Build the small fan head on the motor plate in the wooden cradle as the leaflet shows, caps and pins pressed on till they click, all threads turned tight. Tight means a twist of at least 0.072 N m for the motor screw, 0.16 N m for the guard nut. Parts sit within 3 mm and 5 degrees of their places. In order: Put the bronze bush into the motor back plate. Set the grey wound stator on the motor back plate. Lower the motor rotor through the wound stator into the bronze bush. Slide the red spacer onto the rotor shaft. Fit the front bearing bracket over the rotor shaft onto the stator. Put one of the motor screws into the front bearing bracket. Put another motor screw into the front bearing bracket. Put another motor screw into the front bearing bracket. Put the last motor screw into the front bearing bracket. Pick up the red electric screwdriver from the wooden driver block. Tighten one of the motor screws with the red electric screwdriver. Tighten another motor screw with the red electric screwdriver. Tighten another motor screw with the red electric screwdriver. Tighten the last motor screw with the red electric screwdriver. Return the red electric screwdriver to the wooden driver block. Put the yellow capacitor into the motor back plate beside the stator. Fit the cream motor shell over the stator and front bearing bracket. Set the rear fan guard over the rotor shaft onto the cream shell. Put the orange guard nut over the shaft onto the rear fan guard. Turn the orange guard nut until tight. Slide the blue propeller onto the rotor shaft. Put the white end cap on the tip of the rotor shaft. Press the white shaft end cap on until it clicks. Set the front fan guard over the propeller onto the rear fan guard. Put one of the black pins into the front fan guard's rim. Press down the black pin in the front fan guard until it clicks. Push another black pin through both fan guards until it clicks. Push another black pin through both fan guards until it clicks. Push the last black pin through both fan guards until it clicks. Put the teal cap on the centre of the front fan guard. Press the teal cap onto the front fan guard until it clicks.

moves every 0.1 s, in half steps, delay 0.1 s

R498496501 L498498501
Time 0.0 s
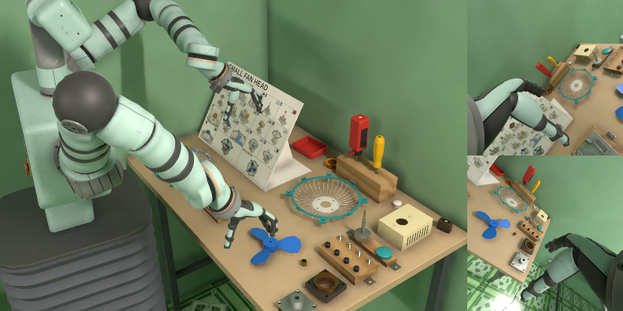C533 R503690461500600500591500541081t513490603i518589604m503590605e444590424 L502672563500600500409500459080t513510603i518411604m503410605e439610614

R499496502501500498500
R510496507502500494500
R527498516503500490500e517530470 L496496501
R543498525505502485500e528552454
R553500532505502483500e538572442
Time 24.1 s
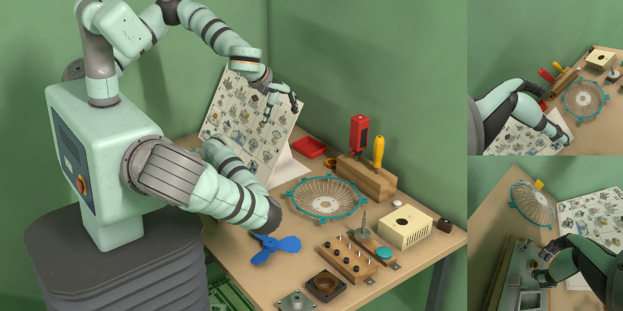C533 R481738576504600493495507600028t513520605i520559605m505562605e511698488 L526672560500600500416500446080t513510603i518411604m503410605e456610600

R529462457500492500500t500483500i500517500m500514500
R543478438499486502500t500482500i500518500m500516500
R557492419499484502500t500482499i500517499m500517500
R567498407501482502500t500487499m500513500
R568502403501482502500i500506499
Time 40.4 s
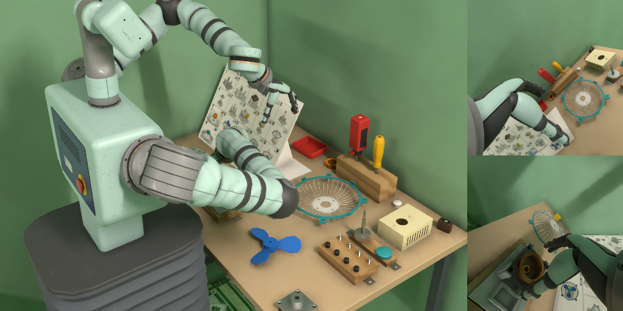C533 R480732577505600503446500584081t512491604i520588605m505588606e521687490 L526672560500600500416500446080t513510603i518411604m503410605e456610600

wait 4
R498496499
R498498501
hold
hold
R499496498
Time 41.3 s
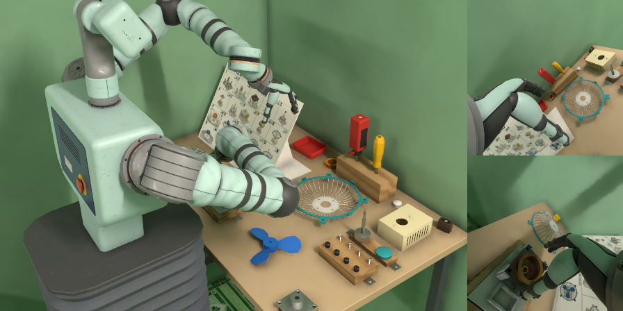C533 R480732577505600503446500584081t512491603i520588605m505588606e520687490 L526672560500600500416500446080t513510603i518411604m503410605e456610600

hold
Rm500499500
Ri498500500m499485499
Rt500499500i495501499m499462487
Rt500498500i494501499m500453467
Ri495501499m501466461
Rm501485470
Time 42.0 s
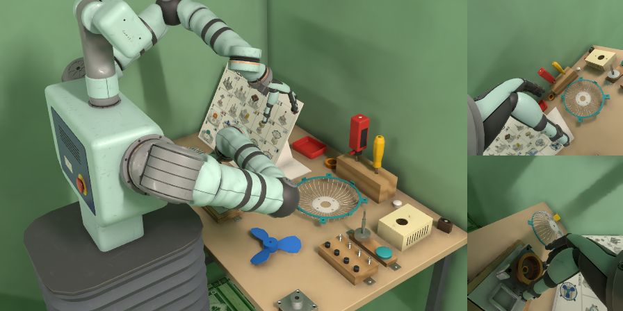C533 R480732577505600503446500584060t512490603i514586605m504540577e520687490 L526672560500600500416500446080t513510603i518411604m503410605e456610600

hold
Rm500499495
hold
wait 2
R520494489t500508501i500496500 L494498521500502500500
R545492476500502500500t500513501i500491500 L488502549500504500500
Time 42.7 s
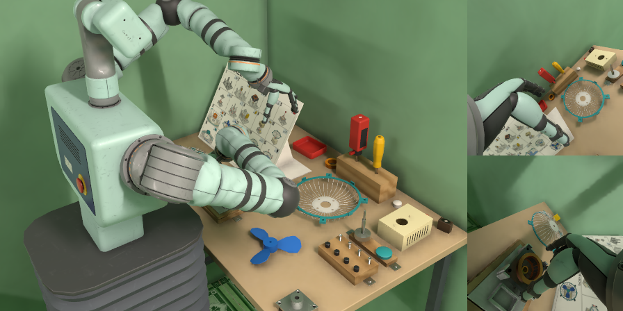C533 R481732577505600503445500584059t512490603i513586605m505536563e521687489 L526672560500600500416500446080t513510603i518411604m503410605e455610602

R571490463499504502500t500515501i500489500 L479504579500506500500
R592488450499504502500t500513500 L473506605500508500500
R604486445499506502500t500513500i500492499 L472508617500510500500
R606486444499506502500t500513500i500489500 L471508619500510500500
R608484444498506501500t500512500i500488500 L469506618500508500500
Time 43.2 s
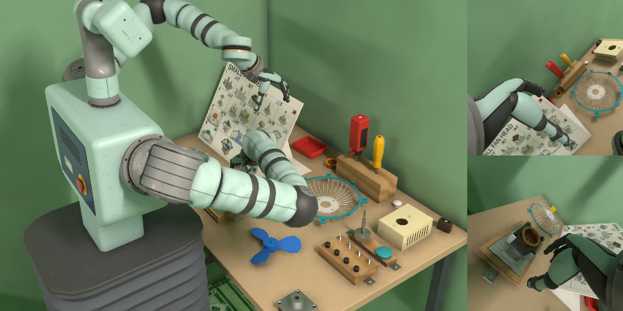C533 R501730566504600503449499586034t513508604i513573605m505536563e530683475 L521674583500600500413500451080t513510603i518411604m503410605e441613615

R608484444498506501500t500509500i500488500 L470506616500508500500
R609486442499504502500t500502500i500498500 L473508613502508501500
R607486442499504502500t501506499i501491499m500500499 L475506605502508501500
R608486444498506501500t500501500i500498500m500501500 L481504578500506500500
R608484444498506501500t500502500i500497500 L488500547501504498500
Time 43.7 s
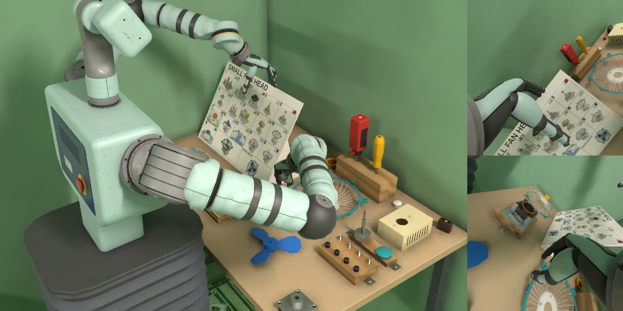C533 R531726551502600503453499588015t513520604i513560605m505536562e536677458 L514676615500600500409500459080t513510603i518411604m503410605e421619625

R606484444498506501500t501513497i501488497m500500499 L494498519
R607486442498506501500t500501500i499499500m500499500 L497496503
R609486442500506500500t500506498i500494498
R606484446500506500500t499495501i499505501m500500501
R594486451498506499500
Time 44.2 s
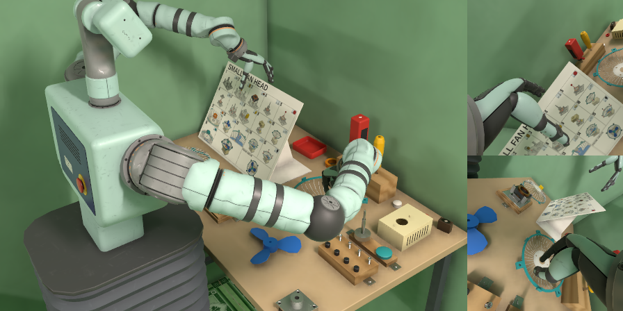C533 R565722534500600502458499591004t513527603i513551604m505536562e539671452 L512677622500600500408500461080t513510603i518411604m503410605e418620626

R576492460498506499500
R547502474
R520514487
R508510494
hold
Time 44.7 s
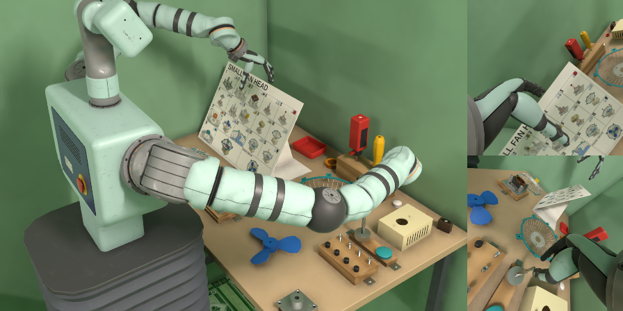C533 R580723526499600501461499592010t512523604i513555605m505536563e539670456 L512677622500600500408500461080t513510603i518411604m503410605e418620626

hold
hold
hold
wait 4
L497496497
L495494496
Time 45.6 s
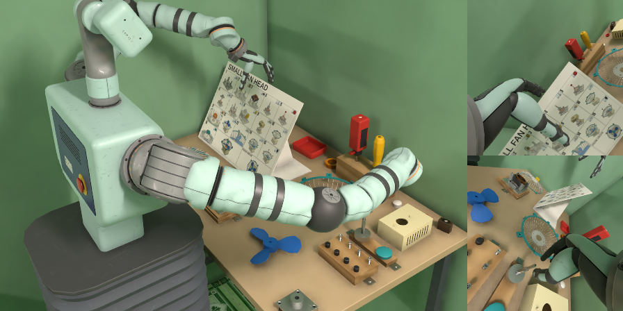C533 R580724526500600501461499592010t512523604i513555605m505536563e539670456 L512677622500600500408500461080t513510603i518411604m503410605e418620626

hold
hold
hold
R494514498
R492532498498500501500
R494540498
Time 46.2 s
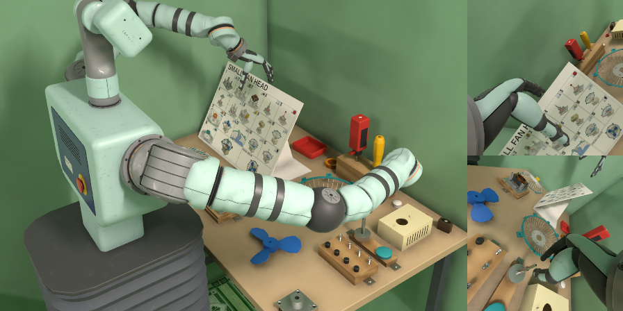C533 R580725526500600501461499592010t512523604i513555605m505536563e539671456 L512676621500600500408500461080t513510603i518411604m503410605e418620626

R496542499
R498534499
R499522498
R497510497
hold
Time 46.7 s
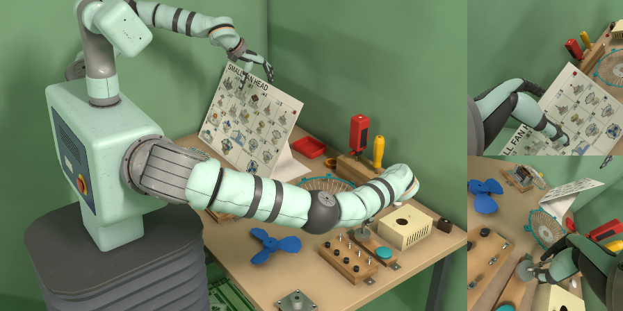C533 R580735526499600500461500592010t512523604i513555605m505536563e537675461 L512676621500600500408500461080t513510603i518411604m503410605e418620626

hold
hold
Rt500504500i500497500
hold
Rt500504500i500497500
Rt500504500i500497500
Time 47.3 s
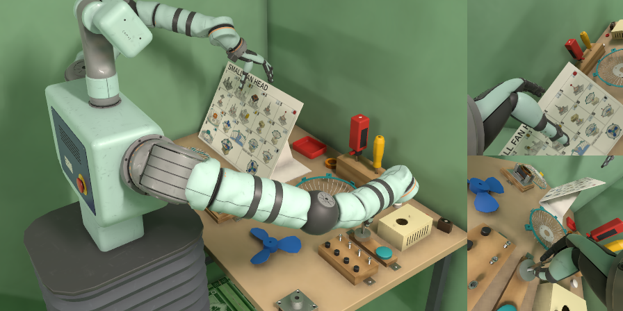C533 R579736526499600500461500592005t512527604i513552605m505536563e537675461 L512676621500600500408500461080t513510603i518411604m503410605e418620626

Ri500497500
Rt500503500i500496500
Rt500504500i500496500
Rt500499500i500496500
Rt500502499i500498499
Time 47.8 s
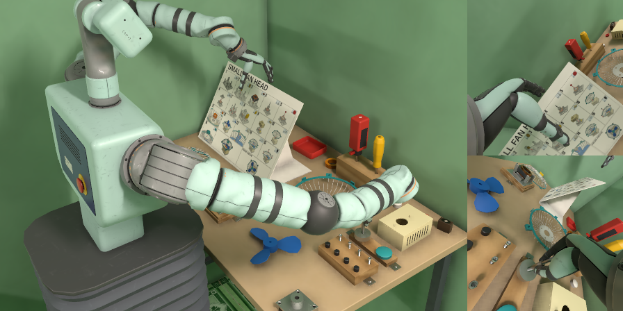C533 R579736526499600500461500592001t513529605i513549606m505536563e537675461 L512676621500600500408500461080t513510603i518411604m503410605e418620626

Rt501507498i501494498m500500498
Rt502513496i502490496m500500497
Rt501512496
Rt501512496i502489496m500500497
Rm500500497
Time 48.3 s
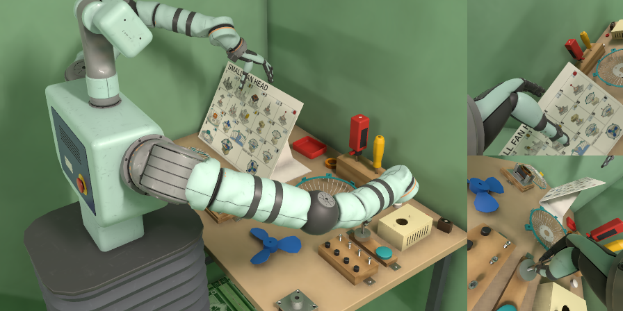C533 R579736526499600500461500592000t513531604i514548605m505537560e537675461 L512676621500600500408500461080t513510603i518411604m503410605e418620626

hold
Rm500500497
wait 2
R498484499m500500498
R498470499
R496464499
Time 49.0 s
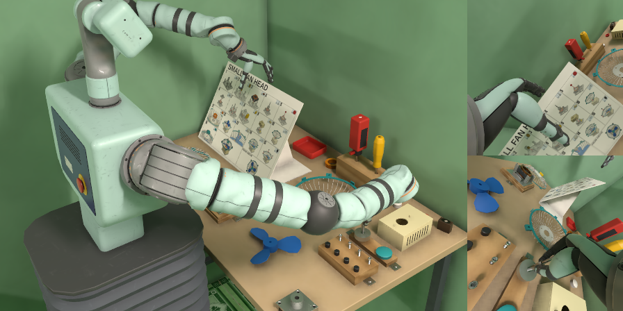C533 R579735526499600499461500592000t513530604i514548605m505537556e537675460 L512676621500600500408500461080t513510603i518411604m503410605e418620626

R494462500m500501498
R479466508
R459470519
R435468531 L498498499
R413466541
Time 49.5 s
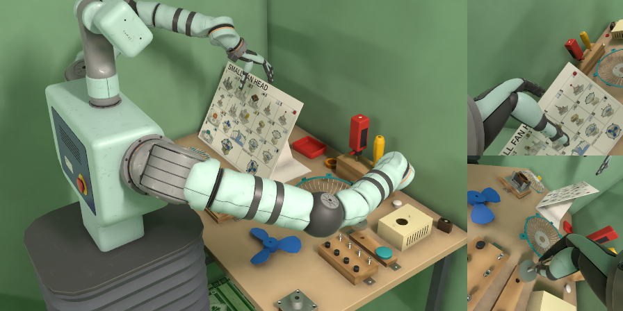C533 R573726529500600499461501592000t512530604i514548605m505538553e538673453 L512676621500600500408500461080t513510603i518411604m503410605e418620626

R400470548e501494488
R395478552e502496501
R395484552e500502513
R395488552501500502500e498506522
R395488552e497506530
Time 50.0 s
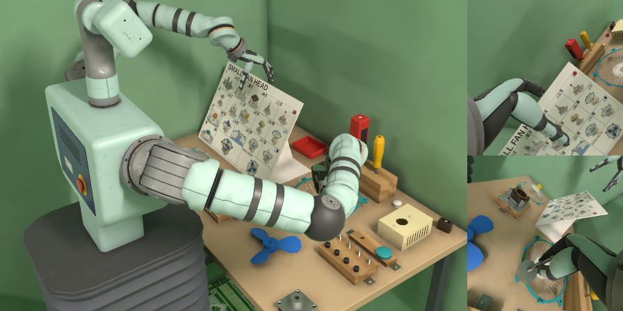C533 R546721543500600499461501592000t512531604i514548605m505538553e538672453 L512677621500600500408500461080t513510603i518411604m503410605e418620626

R393488552
R395488551
R395488551
R395490551t503511496
R395490551
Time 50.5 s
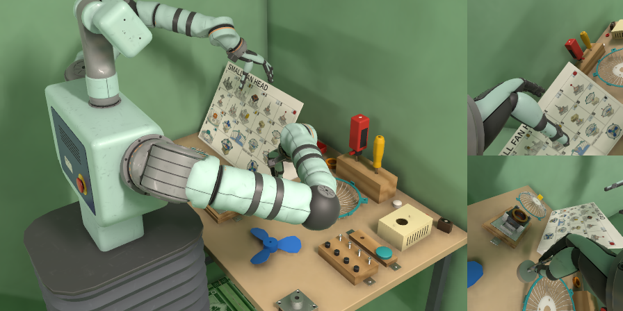C533 R518719558499600499462500592000t512531604i514548605m505538553e537674467 L512677621500600500408500461080t513510603i518411604m503410605e418620626

R395488551
R395488551
R400490548
R408492544
R430500533
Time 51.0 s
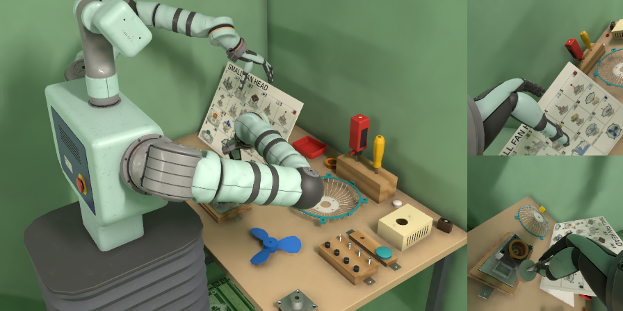C533 R492717571499600499461500592000t513531604i514548605m505538553e532675483 L512677622500600500408500461080t513510603i518411604m503410605e418620626

R453512519
R474524509
R489528501
R497516497502500501500
hold
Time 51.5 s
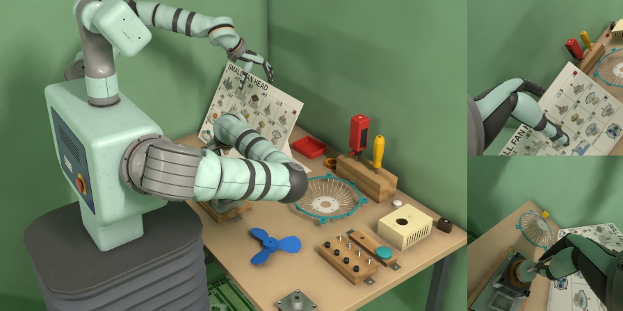C533 R480723577499600499461500592000t513531604i514548605m505538553e525680491 L512677622500600500408500461080t513510603i518411604m503410605e418620626

hold
R499496498
hold
hold
hold
hold
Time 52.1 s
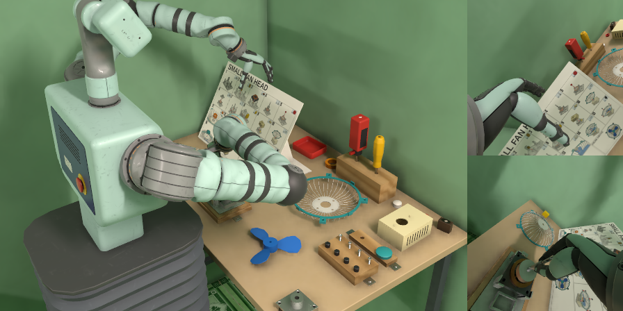C533 R480723577499600500461500592000t513531604i514548605m505538553e525680491 L512677622500600500408500461080t513510603i518411604m503410605e418620626

hold
R501496496
hold
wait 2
R499498496501500502500
R502500494505500506500
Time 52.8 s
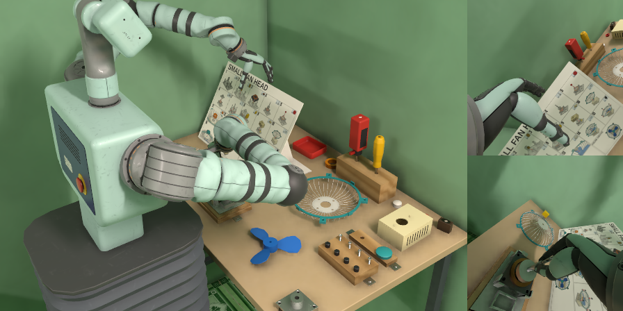C533 R480724577499600500461499592000t513531604i514548605m505538553e525680491 L512677622501600500408500461080t513510603i518411604m503410605e418620626

R504502495
R501504496
R499502498502500501500
R499500498
R499502498
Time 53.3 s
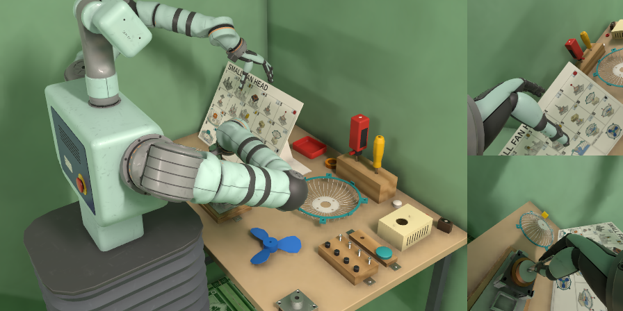C533 R481725576496600503461496592000t513531604i514548605m505538553e525682489 L512677622501600500408500461080t513510603i518411604m503410605e418620626

R499506496
R501508496
R501496498
R501494496t502508498
Ri502487495
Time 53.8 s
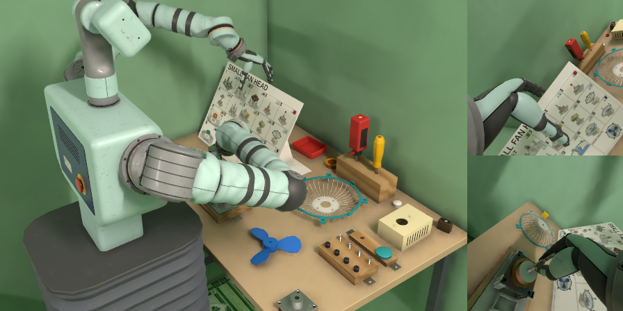C533 R481725577496600503461496592000t513532604i514549605m505538553e525682489 L512677622500600500408500461080t513510603i518411604m503410605e418620626

hold
hold
hold
hold
hold
hold
